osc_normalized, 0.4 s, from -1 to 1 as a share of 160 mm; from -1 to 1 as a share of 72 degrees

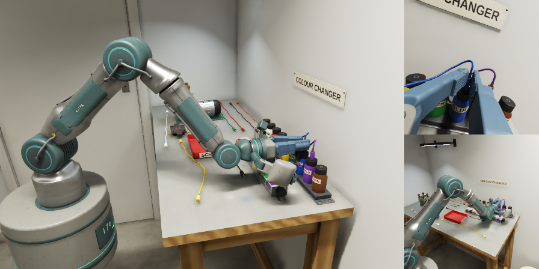R 825 17 121, 97 24 0, 24 -97 1, 8. Base. Camera 577 -801 506, -7 92 -39, 100 6 -4

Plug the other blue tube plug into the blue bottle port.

[-0.006, 0.000, -0.084, 0.000, 0.000, 0.000, 0.99, 0.000, 0.000, 0.000]
